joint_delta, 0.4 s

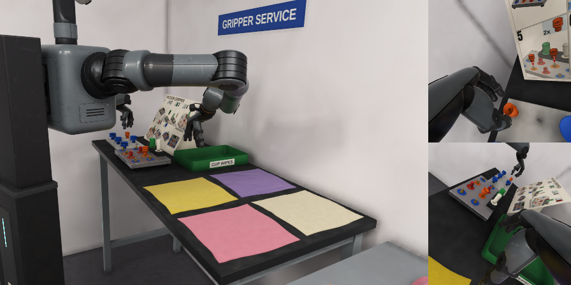R joints 66 80 -82 106 -61 39 132, 488 -136 147, -1 1 -100, 34 94 1, 96, tips 17 -13 122, 29 106 123, 6 107 125, -18 107 121. L joints 34 43 -5 58 29 -60 19, 679 555 86, 0 0 -100, -91 -42 0, 38, tips 17 -19 124, 26 -74 125, 6 -74 125, -13 -41 67. Torso joints 719. Base. Camera -471 -973 452, 77 59 -24, 62 -79 4

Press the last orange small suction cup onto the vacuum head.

R500500500501500500500500t500500500r500500500 L510490491461499531493502t500501500i500498500m500499500r500500499
